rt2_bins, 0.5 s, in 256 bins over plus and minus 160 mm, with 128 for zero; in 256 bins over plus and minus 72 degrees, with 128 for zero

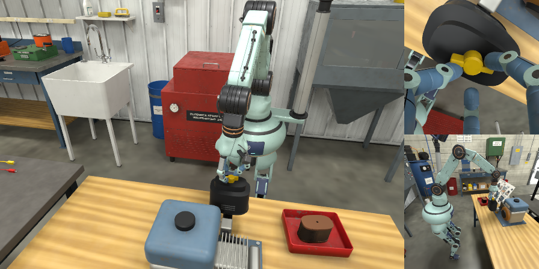R 509 -13 228, -1 0 -100, 14 -99 0, 32, tips 0 -20 145, 27 9 148, -21 12 146. Base. Camera 1132 89 740, -82 -26 -51, -30 95 1

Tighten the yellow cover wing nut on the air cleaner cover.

0 127 131 128 127 128 89 202 128 128 128 128 128 128 128 128 128 128 128 128
